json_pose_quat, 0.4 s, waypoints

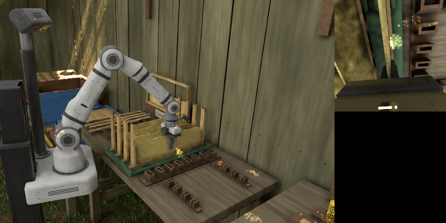R 551 -23 72, 0 0 -100, 28 -96 0, 2. Base. Camera 65 -1247 748, 33 88 -34, 94 -34 3
{"arm": {"position": [0.551, -0.023, 0.072], "rotation": [0.001, 0.990, 0.141, 0.000], "gripper": 0.002}, "base": [0.000, 0.000, 0.000]}

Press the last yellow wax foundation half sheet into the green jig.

{"arm": {"position": [0.551, -0.023, 0.060], "gripper": 0.000}}
